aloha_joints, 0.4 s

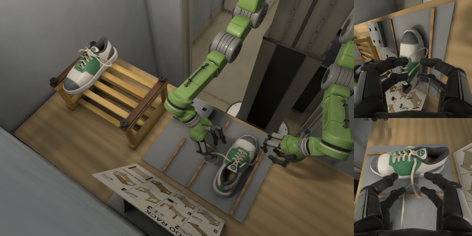R joints 4 -16 76 37 82 -120 43, 508 -65 117, 1 65 -76, 100 -1 0, 53, tips 19 -38 147, 18 31 147, -18 24 147, -18 -25 147. L joints 9 -38 77 69 88 -137 -40, 418 105 134, 3 -57 -82, 9 82 -56, 20, tips 18 20 130, 18 -16 129, -18 -16 130, -18 16 130. Torso joints 756. Base. Camera 880 50 1024, -39 -30 -87, -55 84 -4
[0.152, -0.665, 1.344, 1.203, 1.544, -2.398, -0.696, 0.16, 0.018, 0.020, 0.130, 0.018, -0.016, 0.129, -0.018, -0.016, 0.130, -0.018, 0.016, 0.130, 0.070, -0.277, 1.327, 0.643, 1.427, -2.100, 0.752, 0.42, 0.019, -0.038, 0.147, 0.018, 0.031, 0.147, -0.018, 0.024, 0.147, -0.018, -0.025, 0.147, 0.756, 0.000, 0.000, 0.000]

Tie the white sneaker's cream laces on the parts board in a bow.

[0.154, -0.685, 1.355, 1.229, 1.554, -2.404, -0.165, 0.16, 0.018, 0.018, 0.131, 0.018, -0.018, 0.130, -0.018, -0.018, 0.131, -0.018, 0.018, 0.131, 0.068, -0.284, 1.323, 0.625, 1.424, -2.056, 0.711, 0.42, 0.019, -0.037, 0.146, 0.018, 0.031, 0.147, -0.018, 0.025, 0.147, -0.018, -0.025, 0.147, 0.749, 0.000, 0.000, 0.000]
